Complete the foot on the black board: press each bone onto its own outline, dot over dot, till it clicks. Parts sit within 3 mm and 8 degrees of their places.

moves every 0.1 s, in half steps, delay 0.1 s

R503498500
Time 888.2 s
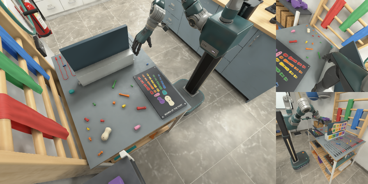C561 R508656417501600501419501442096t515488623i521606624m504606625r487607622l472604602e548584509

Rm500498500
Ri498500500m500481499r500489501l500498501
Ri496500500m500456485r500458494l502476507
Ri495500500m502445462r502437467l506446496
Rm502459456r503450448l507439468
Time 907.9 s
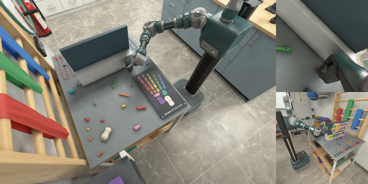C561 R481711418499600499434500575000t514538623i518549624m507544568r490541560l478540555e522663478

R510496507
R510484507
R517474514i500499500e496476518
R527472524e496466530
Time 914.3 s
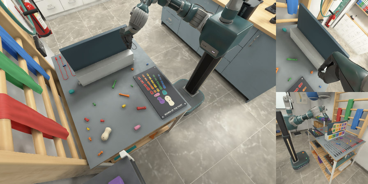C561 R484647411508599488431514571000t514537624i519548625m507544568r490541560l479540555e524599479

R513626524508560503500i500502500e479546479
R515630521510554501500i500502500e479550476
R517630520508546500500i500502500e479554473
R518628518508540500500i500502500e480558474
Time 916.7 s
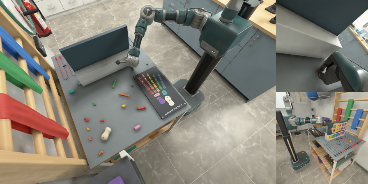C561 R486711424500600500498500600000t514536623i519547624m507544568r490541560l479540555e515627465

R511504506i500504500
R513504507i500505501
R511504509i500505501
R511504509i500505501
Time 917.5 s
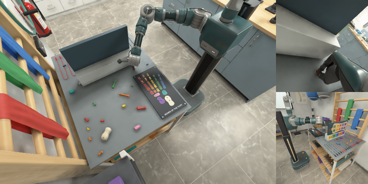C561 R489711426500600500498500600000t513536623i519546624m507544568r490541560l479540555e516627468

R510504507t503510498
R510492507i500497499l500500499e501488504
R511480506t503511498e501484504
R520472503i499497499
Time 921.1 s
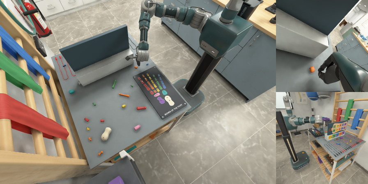C561 R499706429499600500484500599000t513538623i519548625m506544568r490541560l478540555e517622476

R506478492501488493500t501503499i501503500
R507454484504474484500t501498500i500508502m500500501r499500501l501500501
R506440480507458479500t501488501i499519503m500499504r500499503l501499502
R503444480509446475500t501480501i498527502m500500505r500498504l501498503
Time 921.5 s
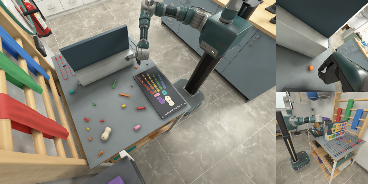C561 R500700428507600503471499596000t513536623i519550625m506544569r490541561l479540555e517620476

R496468487513440473500i497526500m500500505l500499503e501480487
R487500496517440475500i498513498r500500502e499492482
R489536511520440477500t501498499e497506489
R497560525520442480500i499499499r500501501l500501501e496520496
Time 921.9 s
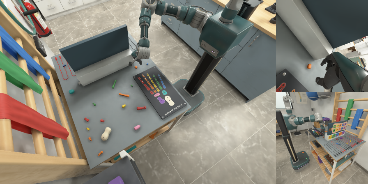C561 R498695426522596520433500574026t514518624i516576626m506544574r490539565l479538558e518616473

R501558527517454486500t500501500r500501501e496520499
R501544518513470493500t500501501
R503524509507484496500i500499500
hold
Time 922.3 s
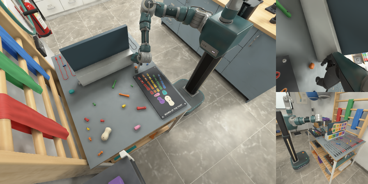C561 R498706432522590537414500551025t514519624i515575626m506544574r490540566l479539559e517619472

hold
Rt501501500i500499500
R499500499
R485504487501494501500
R472508480501488501500
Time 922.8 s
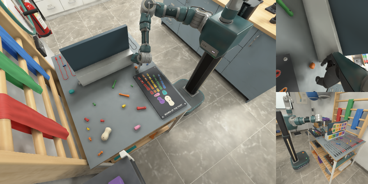C561 R497707432522590538413500550023t515520625i516573626m506544574r490541566l479539559e517620471

R479512484
R494518494
R503524500499498501500
R503526500
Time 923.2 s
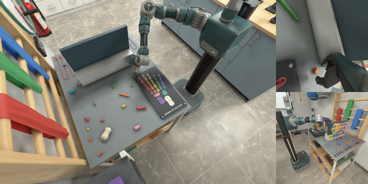C561 R493710429520590540411500546023t515520625i516573626m506544574r490541566l479539559e516622468

R503518500e497524500
R501508499t500503500i500497500e499524510
R503504500t500505500i500495500
R503504500t500505500i500494500
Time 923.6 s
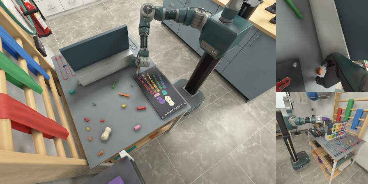C561 R493714429519590539411500545022t515521625i516573626m506544574r490541566l479539559e516626469

R503500500t500505500i500494500
Rt500505500i500494500
Rt500505500i500494500
Rt500505500i500493500
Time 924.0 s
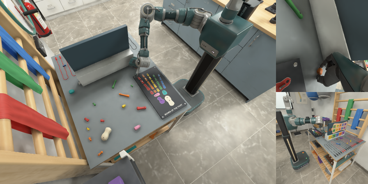C561 R493714429519590539411499545013t515527625i515566626m506544574r490541566l479539559e516626469

Rt500501499i500497499
Rt501505499i501493498m500500499r500500499
Rt501510497i502489496m500500497r500500497l500500497
Rt501508498i501492498l501500497
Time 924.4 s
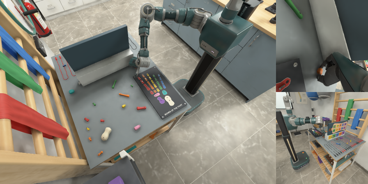C561 R493714429519590539411499545010t515528625i515563626m506544574r490541565l479539559e516626469

R503496500i501494498m500500497r500500497
R504482499499500501500t500505499i500496499m500500497r500500497l501501498
R506462494494500506500m500500497
R510442485483500517500m500500497r499501498l500501498
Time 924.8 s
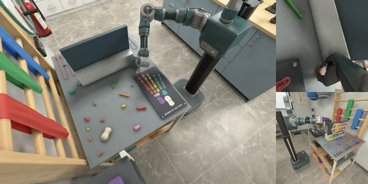C561 R493712429519590538411499545010t515528624i515563626m507544570r491541561l479540556e516625471

R513428473469498528500t501505499
R516422459457496534500e512466547
R516420448450496535500
R517424435447496535500
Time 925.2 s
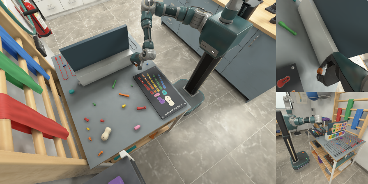C561 R495697421498599514411492545010t515528624i515564626m507544568r490541560l479541554e518618481

R517432429446496534500t500506499i501494499
R516442431445494532500t500507498i501493498m500500499r500500499
R510460442446496534500t500508498i501492498m500500498r500501498l500500499e503508511
R487506482450506529500t501509498i502491498m500500497l500501498e503542528
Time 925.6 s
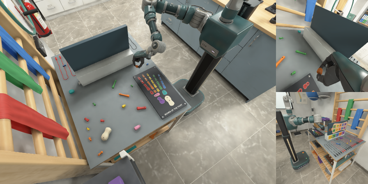C561 R497684407477595478411489545010t515528624i515563626m507544567r490541560l479541554e519618484

R463552522455516525500t501508498i501493498r500501498e507590552
R459584555465528515500t501509498i501491498m500501498r500501498l500501498
R471594565473534507500t501510498i501490497
R484588558480534503500t501509498i501491497m500501499e520600534
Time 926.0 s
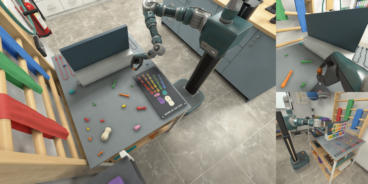C561 R490692408458578453419491558010t515529624i515563626m507544564r490542557l478542552e520631492

R490576549486532503500t501505499i501494499e522600534
R493564544490528501500i501496499m500499502r500500501l501499501e522580523
R497546528492518500500t500505499r500499502l501499502e521560519
R500522514496510499500m500499503r500499503e514536511
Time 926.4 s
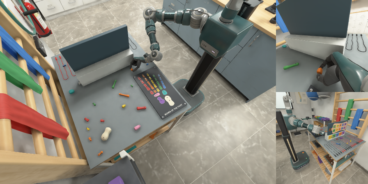C561 R486708418446571455435498576011t515529624i515564626m507545564r490543557l478542551e524649497

R503506506l500499502
hold
hold
R503510497
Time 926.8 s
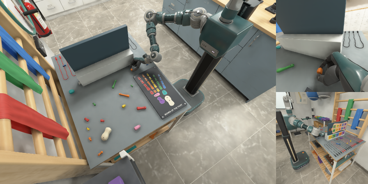C561 R486711420444571456438500579010t515529624i516564626m507544567r490542560l478540554e526654498

R503520497
R504520499e506518500
R503512500
hold
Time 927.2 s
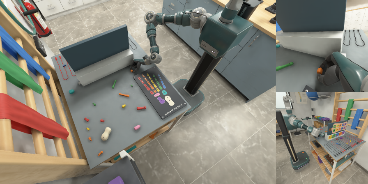C561 R486715420444571456438500578010t515529624i516564626m507544567r490542560l478540554e526656498

Ri500494499m500500501
Rt500506498i501493498
Rt500507498i501492498m500500499r500500499l501501499
Rt500509498i501491497m500501498r500501498
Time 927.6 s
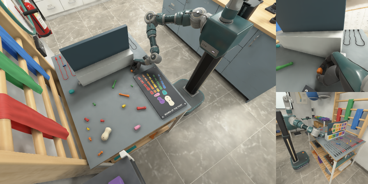C561 R486715420444571456438500578010t516528624i516563626m507544567r490542560l478540554e526657498

Rt500510498i501491497m500500497l500501498
R503498500t500508498i501493498e504506504
Rt500503500i501498500m500500501r500499500l500499500e506508506
Rt500499500i500501500m500500502r500499501l500499501
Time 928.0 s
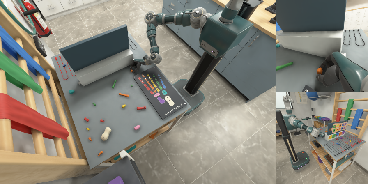C561 R486715420445571456438500578010t516529624i516563625m507544565r490542558l478541552e526657498

Rt500498500i500501500
Rt500497500i500501500
Rt500497500i500502500
Rt500496500i500503500
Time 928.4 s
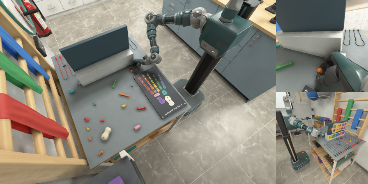C561 R486715420444571456438500578013t516526624i516565626m507544566r490541559l478540553e527658498

Ri500503500
hold
hold
hold
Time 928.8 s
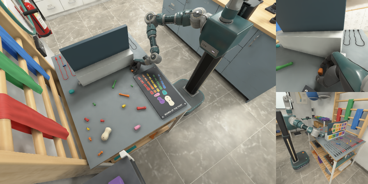C561 R486715420444571456438500578018t516523624i516568626m507544567r490541559l478540553e527658498

Rt500501500i500501500m500500502r500500502l501500502
Rm500499505r500500503l501499504
Rt499501500i499501500m499500506r500500504
Rm499500505l500499504
R501496499501498501500r500500502l500500502
R501486499510492499500r500500502l500500502
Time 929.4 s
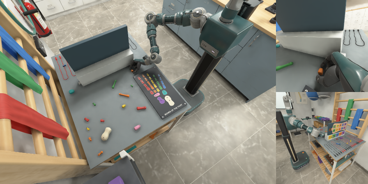C561 R486715420444571456438500578018t515524624i515570626m506544573r490541563l479539558e527658498

R501478499518488499500e503498509
R501482499516492499500r500499501e504504507
Rm500500501r500499501
R503498500500500500500
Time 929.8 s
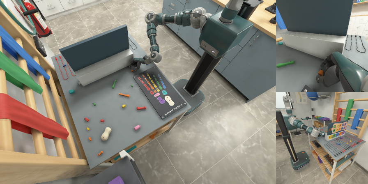C561 R486712420448575460433493574018t515524624i515570626m506543573r490541565l478539559e527658499

hold
R501494499t500501500i500499500
R503480494501496499500
R504462490504492496500
R506446483510480490500
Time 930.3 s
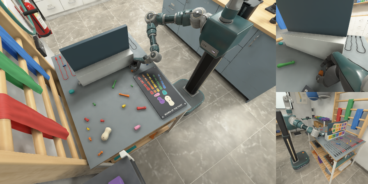C561 R486710420449576460432493573017t515524624i515570626m506543574r490540566l478539559e527657500

R507436473517466483500
R504436470523456480500
R506440472527448482500
R503448477530446485500e500456517
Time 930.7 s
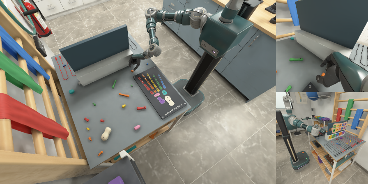C561 R488698415467585460417494555016t515525624i515569626m506543574r490540566l478539559e526650502

R503460483530446487500
R500474486531446489500
R500486489531446492500
R499502496533446496500
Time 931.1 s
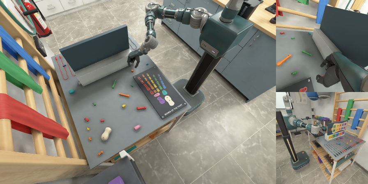C561 R489690411490595472402495517016t515525624i515569626m506543574r490540566l478539559e526642504

R499516504534446500500
R500530514535446504500
R500540523532446507500
R500552528531448509500
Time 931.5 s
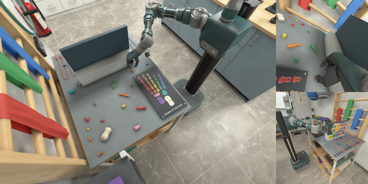C561 R488694413498600495403497476016t515525624i515569626m506543574r490540566l478539559e526641504

R500556531528452511500
R501550527524462510500e510498518
R500536520517472509500
R500518508508486506500
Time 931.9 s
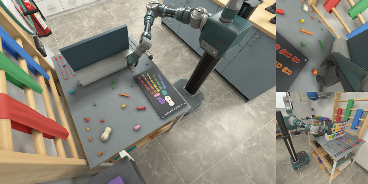C561 R487705420490599513417499444016t515525624i515569626m506543574r490540566l478539559e528642508

hold
R503498500500500500500
R503498500
hold
R503500497
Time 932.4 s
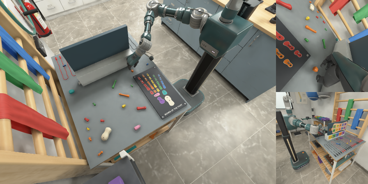C561 R487707421487598516421500438016t515525624i515569626m506543574r490540566l478539559e529642509

R501510490
R500520483500502500500
R500524486
R500522494
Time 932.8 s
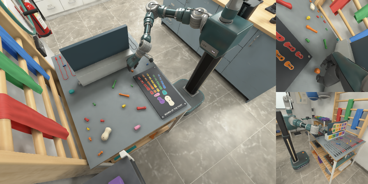C561 R487710419487598516421500439016t515525624i515569626m506543574r490540566l478539559e528643507

R503516500
R503508500500500500500t500503500i500495500
R503504500t500505500i500493500
Ri500493499
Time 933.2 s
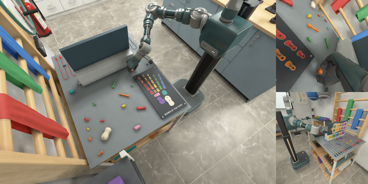C561 R487714419487598516421500439014t515526624i515567626m506543574r490540566l478539559e527644505

R503500500t500504500i501493499
Rt500504500i501494500
Rt500504500
Rt500501500i500499500
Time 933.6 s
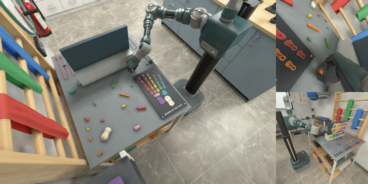C561 R487714419487598517421500439006t515531625i516560626m506543574r490540566l478539559e527645505

Rt500505499i500495498m500500499l500500499
Rt501508497i501492496m500500497r500500497l501500497
R503496500i501492497
R504478499t501510497i502491497m500500497r500500497l501501497
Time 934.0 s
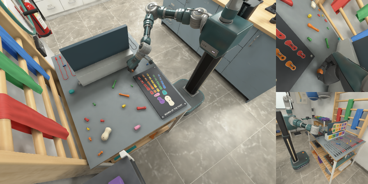C561 R487714419487598517421500439004t515531624i516558625m506544573r490540564l479539558e527645505

R506454494i501492498m500500497r500500497l501501498
R523440475499502499500m500500497l500500498
R544438451499504499500m500500497r500500497l500500498
R566452424499506499500e469496443
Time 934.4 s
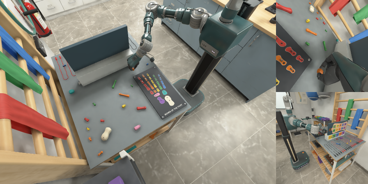C561 R490704416488598516420500440004t515532624i516559625m506544569r490540561l479540555e527643505

R581472409499506499500i501491497m500500497r500501497l500501498e462504416
R588488399499506499500e462514399
R590498400499506499500m500500497l500501498e468518388
R588508402497508497500m500500497r499501498e477522382
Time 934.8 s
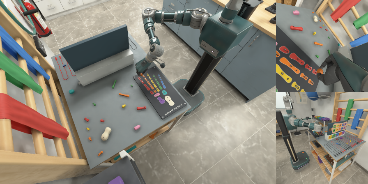C561 R507699396490598515417500444004t515532624i516559625m506544566r491541558l479541553e520644488

R587516403e487528381
R578520414499506499500e498530387
R565524430e505528408
R547524448499504499500m500501499r500502499l500501499e507522434
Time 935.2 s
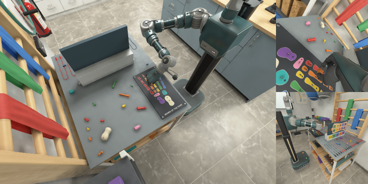C561 R524703377492599514415500448004t515532624i516559625m506544564r490542556l478541551e517649462

R533518465
R517510483
hold
R503500500
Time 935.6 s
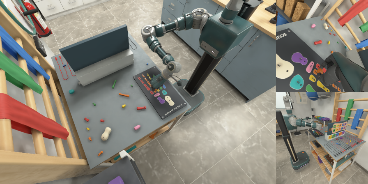C561 R530706370492599514414501449005t515532624i516559625m506545563r490543555l478542550e518653451

hold
hold
R503504497503500500500
R501512496504500501500
R503514497
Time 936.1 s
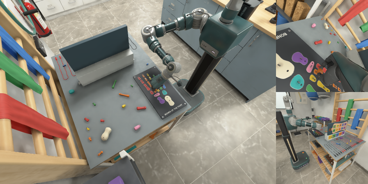C561 R530707370492598516414501449005t515532624i516559625m506545563r490543555l478542550e518653450

R503512500501500501500
R501510501
R500510503
R501510501
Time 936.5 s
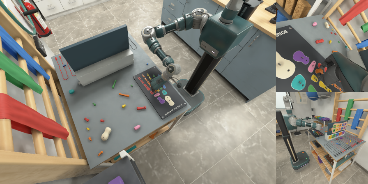C561 R530710370492598516414501449005t515532624i516559625m506545563r490543555l478542550e519654450

R503508500t500508498
hold
hold
Rt500504499i501495499
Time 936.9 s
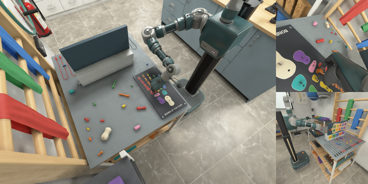C561 R530711370491598516414501449005t515532624i516558625m506545563r490543555l478542550e519655450

Rt500501500i500501500
Rt500499500
Rt500499500i500502500
Rt500498500
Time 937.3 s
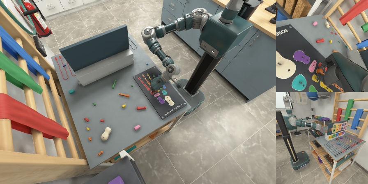C561 R530711370492598516414501449007t515530624i516560625m506545563r490543555l478542550e519655450

hold
Ri499501500
R501500499t500501500i499503500m500500502r500499502l500499501
R501496499m500499507r500498506l501498505
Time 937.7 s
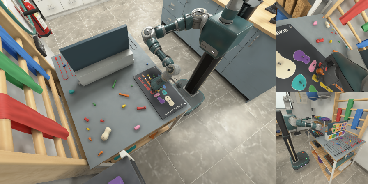C561 R530711370492598516414501449009t515529624i515561625m506545563r490543555l478542550e519655450

R503488500m500499505r500498504l500498504
R503480500t500505500i501495500m500499509r500498508l501498508
R503476500
R501480501492500497500t500505500i501494500
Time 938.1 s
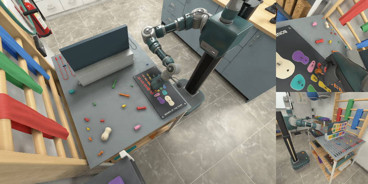C561 R530709370492598516414501449005t515532624i516561626m507543571r490540563l478539558e519654450

R500488506479500490500t499504500i500495500l500500501
R500496508477500489500t499504500i500495500
R501498504t500504500i501494500
Rt500505500
